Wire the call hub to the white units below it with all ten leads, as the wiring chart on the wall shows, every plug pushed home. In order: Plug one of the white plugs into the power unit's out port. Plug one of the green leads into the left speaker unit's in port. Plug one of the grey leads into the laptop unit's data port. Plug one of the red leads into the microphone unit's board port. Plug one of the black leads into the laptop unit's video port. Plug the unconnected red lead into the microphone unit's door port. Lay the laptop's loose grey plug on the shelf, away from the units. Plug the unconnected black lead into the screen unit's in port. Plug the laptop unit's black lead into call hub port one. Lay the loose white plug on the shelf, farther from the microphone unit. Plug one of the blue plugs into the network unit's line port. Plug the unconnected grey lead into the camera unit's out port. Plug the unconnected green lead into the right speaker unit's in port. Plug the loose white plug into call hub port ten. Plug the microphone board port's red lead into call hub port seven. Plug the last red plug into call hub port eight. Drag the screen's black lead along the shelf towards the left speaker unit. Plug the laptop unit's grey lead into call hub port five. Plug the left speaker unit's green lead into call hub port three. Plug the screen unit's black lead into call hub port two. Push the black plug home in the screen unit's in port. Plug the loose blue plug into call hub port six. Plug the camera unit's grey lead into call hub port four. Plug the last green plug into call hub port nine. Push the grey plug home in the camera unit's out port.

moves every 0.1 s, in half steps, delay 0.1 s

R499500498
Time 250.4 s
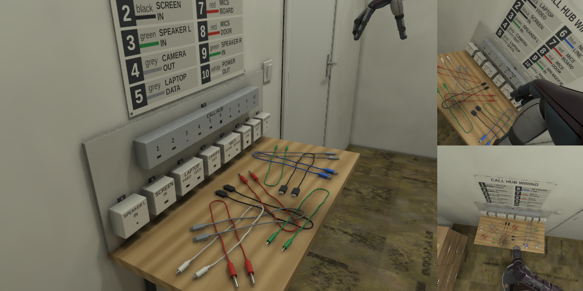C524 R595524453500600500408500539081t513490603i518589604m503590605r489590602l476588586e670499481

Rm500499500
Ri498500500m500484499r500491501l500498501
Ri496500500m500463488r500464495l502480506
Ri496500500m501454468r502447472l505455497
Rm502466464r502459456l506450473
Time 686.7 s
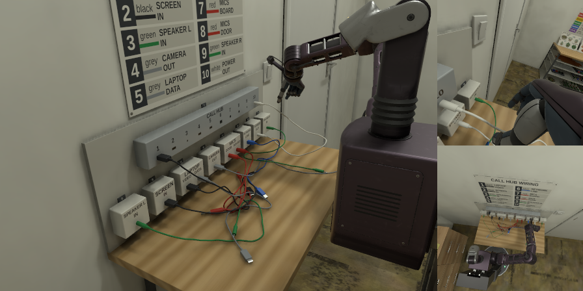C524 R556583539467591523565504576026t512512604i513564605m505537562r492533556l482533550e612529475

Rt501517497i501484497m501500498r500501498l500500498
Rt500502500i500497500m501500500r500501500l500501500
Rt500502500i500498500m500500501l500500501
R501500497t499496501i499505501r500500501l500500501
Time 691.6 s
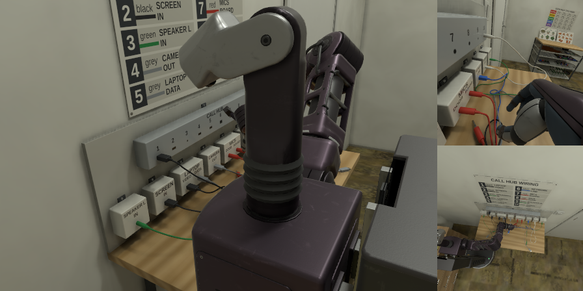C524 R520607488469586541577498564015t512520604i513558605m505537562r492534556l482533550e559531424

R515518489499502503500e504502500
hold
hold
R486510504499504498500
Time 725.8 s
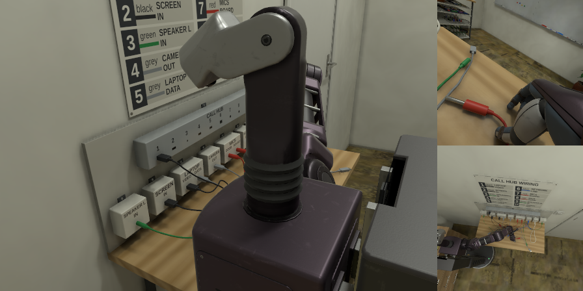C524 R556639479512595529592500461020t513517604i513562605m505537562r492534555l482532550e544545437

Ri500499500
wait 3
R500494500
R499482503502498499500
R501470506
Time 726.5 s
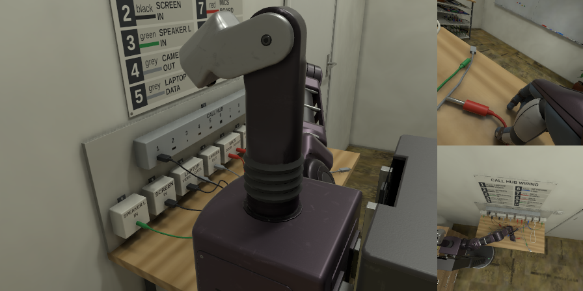C524 R556639479512595529592500461019t513517605i513561605m505537562r492534556l482532550e544545437

R501464506504500498500
R502462508
R502464508503500496500
R501470506
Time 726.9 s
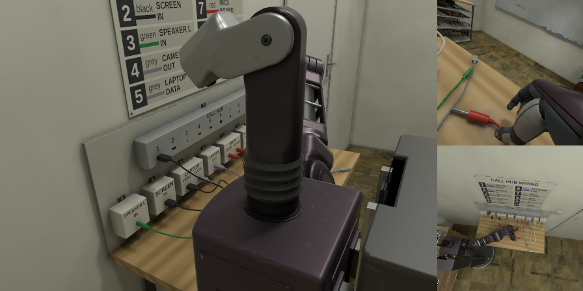C524 R556631481513594531592500461019t513517605i513561605m505537562r492534556l482532550e544541435

hold
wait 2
Ri500501501
Rt500495501i499507502
Rt500486501i499516501
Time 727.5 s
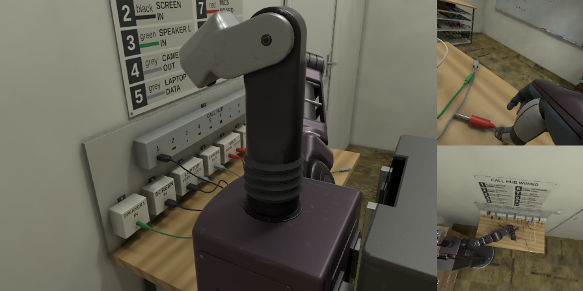C524 R557629482514594531592499461020t513517605i513562605m505537562r492534556l482532550e544539434

R499498498t500478499i500522498
Rt500478498i500519497
hold
hold
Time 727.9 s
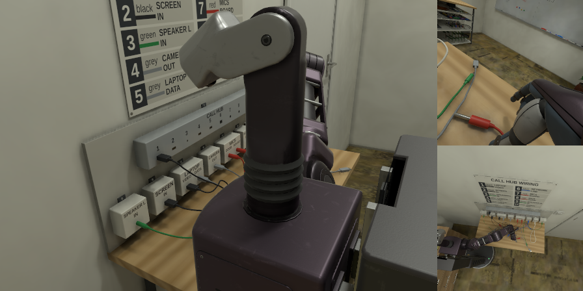C524 R557629482514594531592499461052t512496605i512585605m505537562r492534556l482532550e544539434

hold
hold
R500504500503498501500t500507500i500493501
R502508504504494500500t500512497i500488497
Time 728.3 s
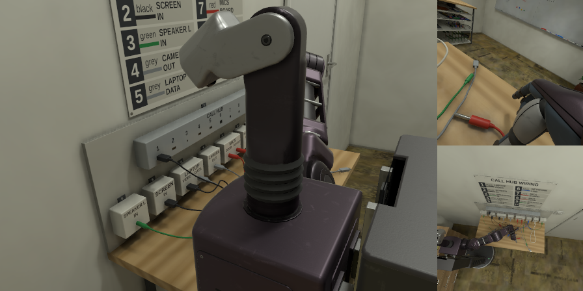C524 R557629482514594531592499461060t512490603i512589604m505537562r492534556l482532550e544539434

R502510504504492498500t500515490i500488492
R500510504504492498500t500513487i500488487
R500510504506494499500t501511490i501490490
R503510505506494499500t501511495i501490495
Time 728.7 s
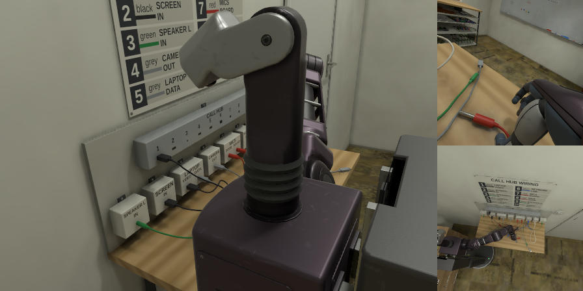C524 R557631483512593534594500466032t513509593i512570594m505537562r492534556l482532550e544540435

R503508505504492498500t501510499i501491499
R502508504504492498500t500504500i500495500
R500510504504492500500i501495500
R502510504504494500500
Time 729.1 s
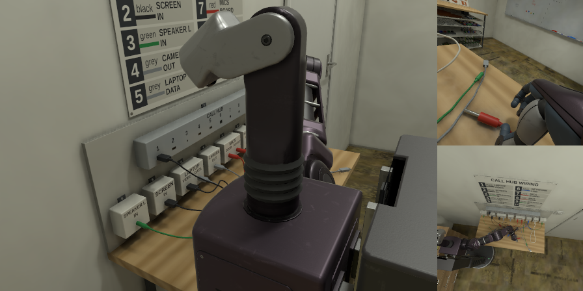C524 R557633485511592538596500471018t514518591i514560592m505537562r492534556l482532550e543541435

R503510505504494500500t500501500i500497500
R503510505504494498500t501503500
R500510504504492498500t501502500
R500510504505492497500t500503499i500496499r500500499l500501499
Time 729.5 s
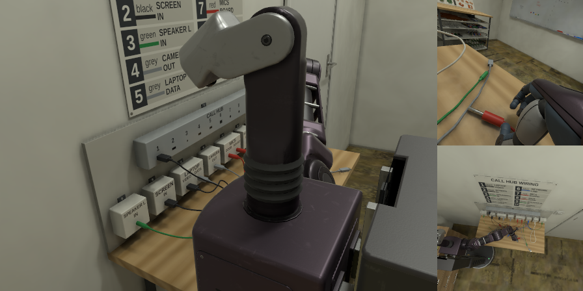C524 R558635486510591541597500475015t514520591i514557592m505537562r492534556l482532550e543542436

R502510504504494500500t500502500i500499500r499500500l500501500
R502510504504496500500t500504499i501497499r500500499
R501510502502496499500t500501500i500502500r500500501
R501510502502496499500
